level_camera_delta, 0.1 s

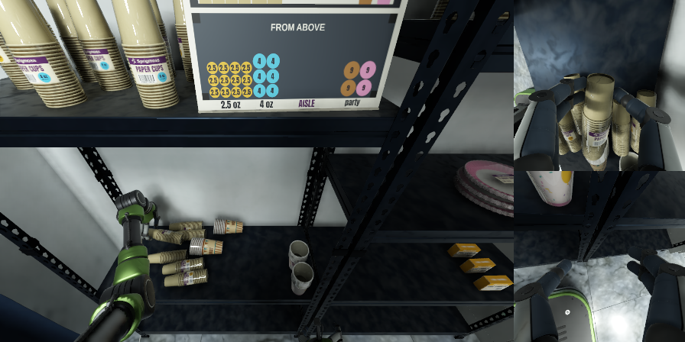R 218 842 190, 32 74 59, 94 -32 -10, 81, tips 0 -50 145, 12 48 147, -12 48 147. L -477 767 525, -10 98 -18, 13 19 97, 35, tips 0 26 145, 12 -24 146, -12 -26 147. Base. Head 0 38. Camera 1437, 0 62 79, 100 0 0

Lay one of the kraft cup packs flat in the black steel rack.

R500500500500500500501t500500500i500500500m500500500 L512475502514517508485t500485496i500511497m500513496
